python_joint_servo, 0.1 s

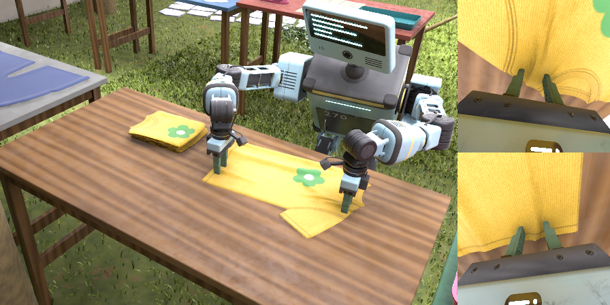R joints -37 145 83 63 -81 94 -62, 677 -300 14, 0 1 -100, 100 0 0, 38. L joints 141 15 -94 58 -81 94 -47, 678 124 14, 1 0 -100, -100 -1 -1, 38. Torso joints 180. Base. Camera 1807 247 881, -76 -35 -54, -43 90 3
right.servo_j([-0.649, 2.534, 1.451, 1.098, -1.412, 1.649, -1.086])
right.gripper.move(0.038)
left.servo_j([2.461, 0.263, -1.633, 1.005, -1.416, 1.648, -0.821])
left.gripper.move(0.038)
torso.move(0.180)
base.move(0.000, 0.000, 0.000)

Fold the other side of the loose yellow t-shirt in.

right.servo_j([-0.653, 2.530, 1.447, 1.104, -1.408, 1.651, -1.084])
right.gripper.move(0.035)
left.servo_j([2.457, 0.270, -1.635, 1.024, -1.419, 1.643, -0.810])
left.gripper.move(0.034)
